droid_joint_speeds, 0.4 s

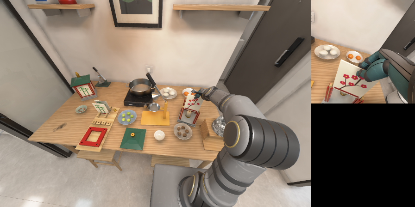R joints 21 9 10 110 22 13 1, 566 -52 313, 27 28 -92, 89 -43 13, 0, tips 13 35 103, 20 42 106, 6 44 105. Torso joints 565. Base. Head 6 46. Camera 20 167 788, 69 7 -72, 10 -100 0

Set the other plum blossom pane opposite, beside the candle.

[0.40, 0.25, 0.45, 0.14, 0.37, -0.37, -0.48, 1.00, 0.000, 0.000, 0.000, 0.000, 0.000, 0.000, 0.000, 0.000, 0.000, 0.000, 0.000, 0.000, 0.000, 0.00, 0.00]
